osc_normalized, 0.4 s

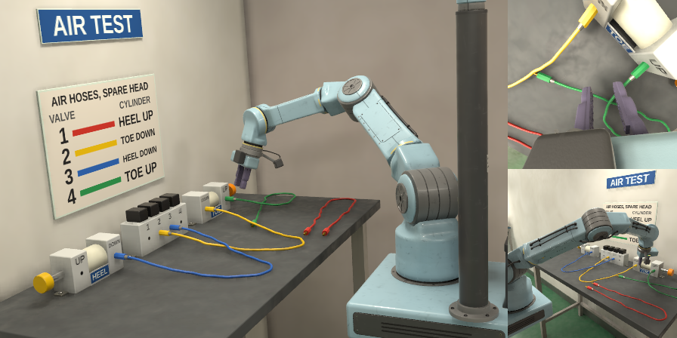R 658 -274 919, 24 24 -94, 81 -59 6, 27. Base. Camera -247 1396 1346, 45 -87 -20, -89 -45 -7

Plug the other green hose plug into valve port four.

[-0.147, 0.088, -0.001, 0.022, 0.021, 0.461, 0.26, 0.000, 0.000, 0.000]
